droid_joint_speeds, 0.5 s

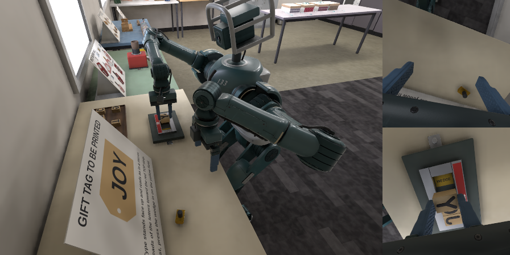R joints 120 20 -103 111 -64 79 1, 354 -25 916, 0 0 -100, 99 -11 0, 39. L joints 150 76 -121 124 -64 106 -133, 312 328 982, 0 0 -100, 0 100 0, 110. Torso joints 253. Base. Camera 524 775 1463, -28 -75 -60, -93 36 -1

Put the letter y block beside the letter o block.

[-0.02, 0.00, -0.01, 0.01, -0.02, -0.02, 0.01, 0.72, 0.00, 0.00, 0.00, 0.00, 0.00, 0.00, 0.00, 0.00, 0.000, 0.000, 0.000, 0.000]
